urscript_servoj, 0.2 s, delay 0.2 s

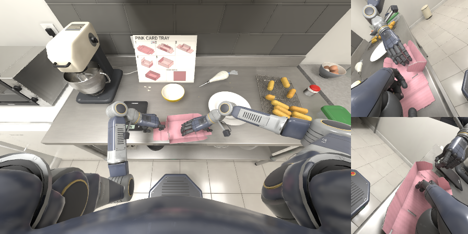R joints 54 68 -114 89 108 -49 -76, 388 -124 -4, 1 2 -100, -15 99 2, 96, tips 15 -37 105, 21 129 107, 4 130 108, -12 131 104, -31 125 83. L joints 4 9 2 101 42 -104 -76, 383 113 38, 1 -6 -100, -13 99 -7, 27, tips 16 -18 106, 16 -77 108, 6 -44 74, -10 -40 66, -22 -39 60. Torso joints 694. Base. Head 0 58. Camera 98 -1 641, 53 0 -85, 0 -100 0
servoj([0.9342, 1.1937, -1.9977, 1.5498, 1.8764, -0.8602, -1.3288]) # right
rq_move(0) # right
set_thumb([0.015, -0.037, 0.105]) # right
set_index([0.021, 0.129, 0.107]) # right
set_middle([0.004, 0.130, 0.108]) # right
set_ring([-0.012, 0.131, 0.104]) # right
set_little([-0.031, 0.125, 0.083]) # right
servoj([0.0764, 0.1634, 0.0307, 1.7599, 0.7349, -1.8238, -1.3225]) # left
rq_move(182) # left
set_thumb([0.016, -0.018, 0.106]) # left
set_index([0.016, -0.077, 0.108]) # left
set_middle([0.006, -0.044, 0.074]) # left
set_ring([-0.010, -0.040, 0.066]) # left
set_little([-0.022, -0.039, 0.060]) # left
set_torso([0.694])
set_base([0.000, 0.000, 0.0000])
set_head([0.0003, 1.0125])

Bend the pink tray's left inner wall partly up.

servoj([0.8951, 1.2034, -2.0227, 1.5300, 1.8369, -0.8393, -1.2731]) # right
set_thumb([0.014, -0.031, 0.110]) # right
set_middle([0.001, 0.114, 0.116]) # right
set_ring([-0.012, 0.130, 0.104]) # right
servoj([0.0772, 0.1636, 0.0270, 1.7300, 0.7241, -1.8134, -1.3487]) # left
rq_move(183) # left
set_thumb([0.016, -0.017, 0.106]) # left
set_middle([0.006, -0.044, 0.073]) # left
set_ring([-0.010, -0.040, 0.065]) # left
set_little([-0.021, -0.039, 0.059]) # left
set_torso([0.693])
set_base([0.000, 0.000, 0.0002])
